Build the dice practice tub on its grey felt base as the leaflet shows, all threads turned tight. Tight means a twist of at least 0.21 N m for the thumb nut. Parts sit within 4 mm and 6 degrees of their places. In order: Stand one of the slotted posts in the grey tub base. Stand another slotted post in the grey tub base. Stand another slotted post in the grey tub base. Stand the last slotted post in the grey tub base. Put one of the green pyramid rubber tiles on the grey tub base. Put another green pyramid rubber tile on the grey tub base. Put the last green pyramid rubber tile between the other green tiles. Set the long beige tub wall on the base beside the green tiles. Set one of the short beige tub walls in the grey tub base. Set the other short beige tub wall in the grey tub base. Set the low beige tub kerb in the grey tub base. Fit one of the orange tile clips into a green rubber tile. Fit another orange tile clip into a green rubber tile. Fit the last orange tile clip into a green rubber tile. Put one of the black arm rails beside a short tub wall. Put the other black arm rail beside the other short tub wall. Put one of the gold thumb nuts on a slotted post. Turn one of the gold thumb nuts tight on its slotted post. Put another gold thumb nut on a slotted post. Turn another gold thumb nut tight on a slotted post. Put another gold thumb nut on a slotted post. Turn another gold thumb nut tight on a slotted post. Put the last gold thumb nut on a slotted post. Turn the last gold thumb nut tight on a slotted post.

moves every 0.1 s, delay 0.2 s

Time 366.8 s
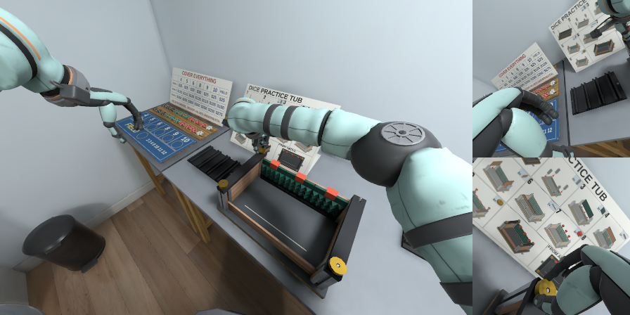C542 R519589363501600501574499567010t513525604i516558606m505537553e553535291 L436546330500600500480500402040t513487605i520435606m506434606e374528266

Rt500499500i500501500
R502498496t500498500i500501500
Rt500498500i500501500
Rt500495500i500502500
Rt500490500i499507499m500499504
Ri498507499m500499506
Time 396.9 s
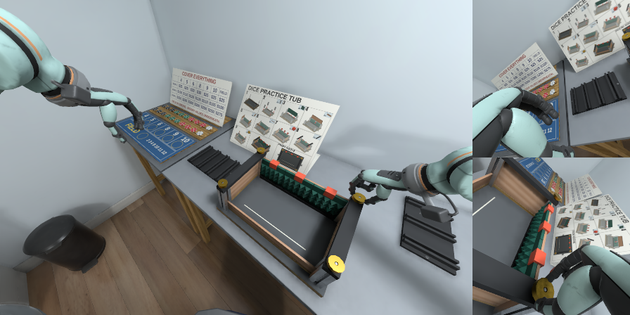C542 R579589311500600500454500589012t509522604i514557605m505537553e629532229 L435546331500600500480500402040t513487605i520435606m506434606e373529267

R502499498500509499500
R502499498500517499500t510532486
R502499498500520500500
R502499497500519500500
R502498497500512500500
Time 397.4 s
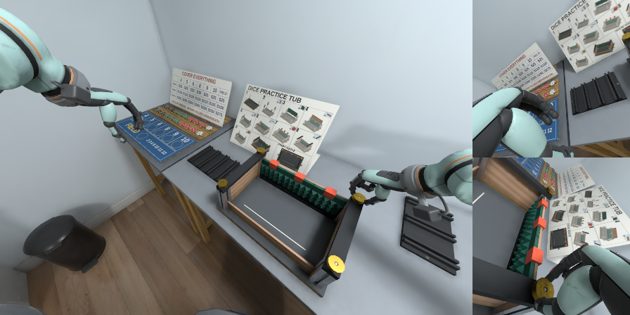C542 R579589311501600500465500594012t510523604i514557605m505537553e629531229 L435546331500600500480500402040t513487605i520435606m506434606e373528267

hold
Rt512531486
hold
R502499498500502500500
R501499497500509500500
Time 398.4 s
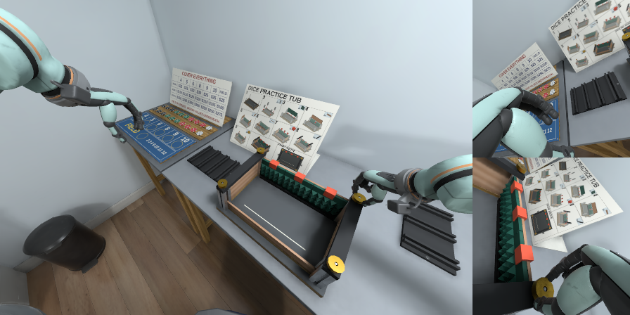C542 R579589311500600501496499600012t511523604i514557605m505537553e629531231 L435546331500600500480500402040t513487605i520435606m506434606e373528267

R501499497499509500500
R501499497499516500500t512532486
R500499497500512499500
hold
hold
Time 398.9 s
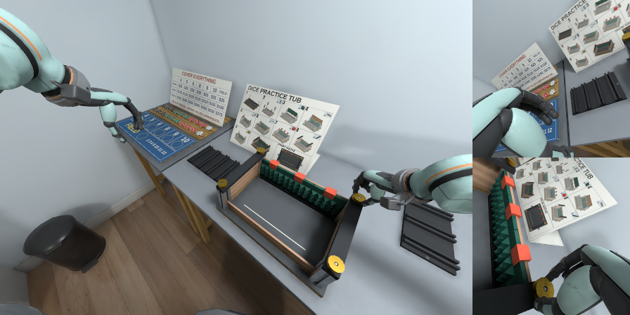C542 R579589310500600500509500600012t510523604i514557605m505537553e628531234 L435546331500600500480500402040t513487605i520435606m506434606e373528267

Rt514532485
R501499497499503500500
R501499497499510500500
R501499497500515500500
R500499497500512500500
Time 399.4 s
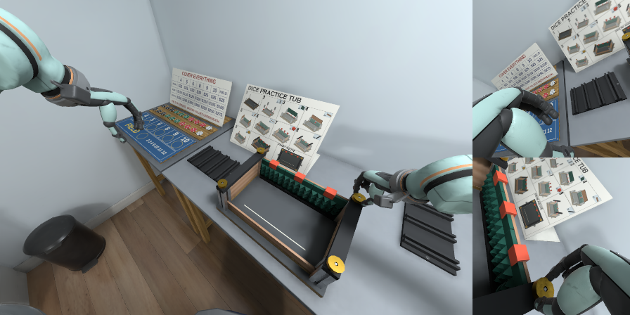C542 R579589311501600500516500599012t510523604i514558605m505537553e628531235 L435546331500600500480500402040t513487605i520435606m506434606e373528267

hold
Rt513530486i506469486
hold
R498498499500500500500
hold
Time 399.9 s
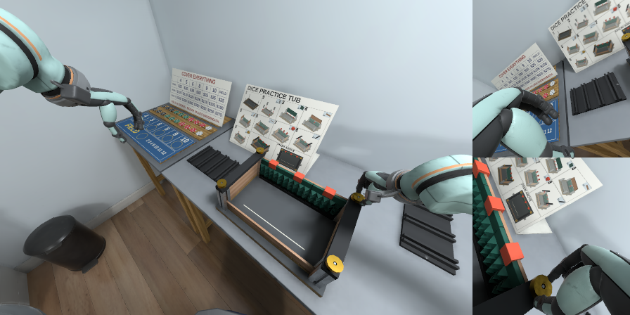C542 R579589310501600500526499597011t512524604i512557605m505537553e627532237 L435546331500600500480500402040t513487605i520435606m506434606e373528267

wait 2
Rt511526489i505473489
R497498499t505512497i502488497
Rt500499500i500501500
Rt500499500
Rt501498500i500501500
Rt502498500i500501500
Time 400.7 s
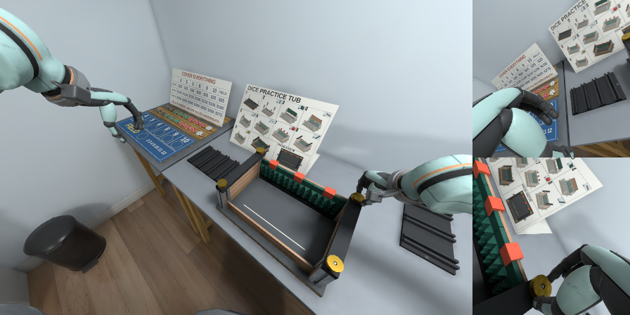C542 R579589311501600500526499597014t511522604i512559605m505537553e627532237 L435546331500600500480500402040t513487605i520435606m506434606e373528267

Rt502496500i500503500
Rt501490500i500509500m500499504
Rt500492500m500499506
Rt500495500i501504500m500499506
Ri501499500m500500505
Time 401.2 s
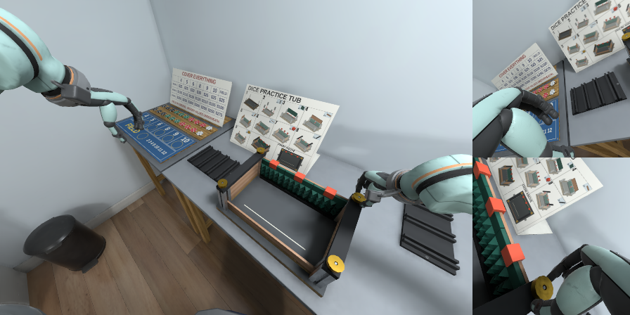C542 R579589311501600500526500597020t513517604i512563606m505537553e627532237 L435546331500600500480500402040t513487605i520435606m506434606e373529268

R499495499m500500504
R498489498
R499482498
R500476499
R500468499
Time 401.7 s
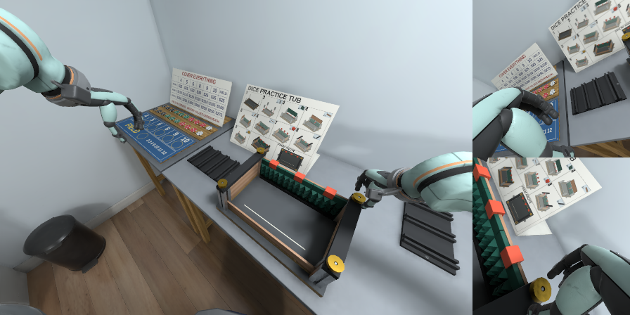C542 R579586310501600500526499597026t513512604i513566606m505536562e627530237 L435546331500600500480500402040t513487605i520435606m506434606e373529267

R500461499
R500459499
R500459500
R500463500
R500470499
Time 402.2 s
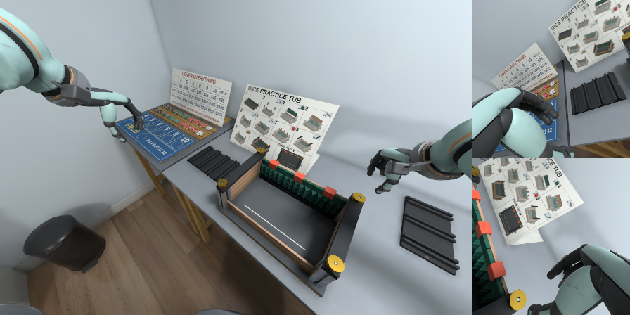C542 R579570310500600500526500597026t513512604i513566606m505536562e626525235 L435546331500600500480500402040t513487605i520435606m506434606e373529268

R500478499
R500484499
R500490499
hold
hold
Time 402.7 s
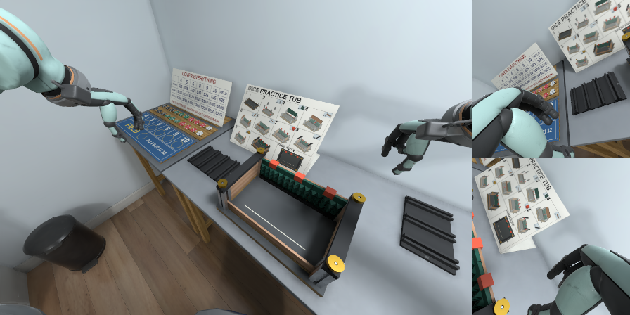C542 R578554311500600500526500597026t513512604i513566606m505536562e625520235 L435546331500600500480500402040t513487605i520435606m506434606e373529268

hold
hold
hold
R501499498
hold
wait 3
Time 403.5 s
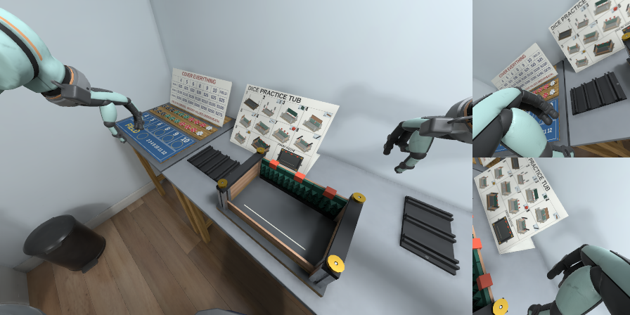C542 R579554310500600500526500597026t513512604i513566606m505536562e625520234 L435546331500600500480500402040t513487605i520435606m506434606e373529268

hold
hold
hold
hold
hold
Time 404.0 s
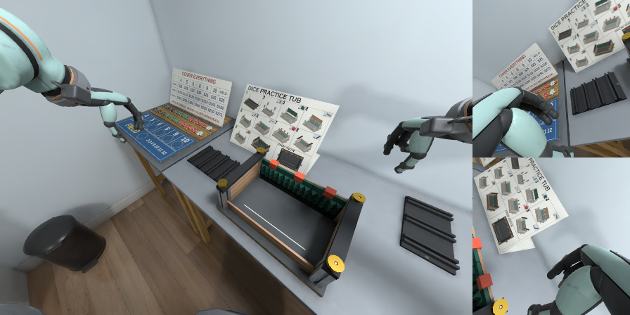C542 R579554310501600500526500597026t513512604i513566606m505536562e625520234 L435546331500600500480500402040t513487605i520435606m506434606e373529268

hold
